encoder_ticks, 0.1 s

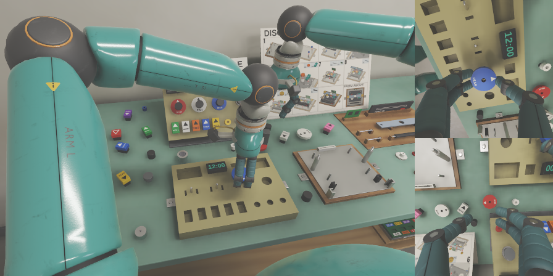R joints 135 60 -89 88 110 -90 -35, 560 -136 926, -1 0 -100, 0 100 0, 40, tips 0 -29 145, 12 28 146, -12 29 146. L joints 146 45 -98 110 -66 72 72, 416 -6 876, 0 1 -100, 96 -28 0, 36, tips 0 28 145, 12 -26 147, -12 -26 147. Torso joints 338. Base. Camera 69 153 1319, 73 -16 -67, -20 -98 1
3587,2728,1030,3044,3303,1029,1654,40,0,-29,145,12,28,146,-12,29,146,3704,2559,931,3296,1297,2866,2862,36,0,28,145,12,-26,147,-12,-26,147,338,0,0,2048

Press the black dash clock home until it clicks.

3587,2727,1030,3045,3302,1029,1657,41,0,-30,145,12,28,146,-12,28,146,3701,2552,931,3293,1292,2856,2880,21,0,18,143,12,-17,145,-12,-18,145,338,0,0,2048
